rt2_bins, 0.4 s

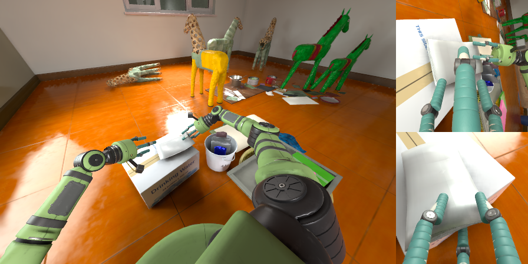R 578 -398 197, 45 65 -61, 88 -24 40, 45. L 585 -192 274, 27 -86 -44, 13 -42 90, 57. Head -43 39. Camera 112 -59 703, 56 -53 -64, -68 -73 0

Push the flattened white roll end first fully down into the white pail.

0 132 134 173 128 127 128 190 128 128 128 128 128 128 112 128 128
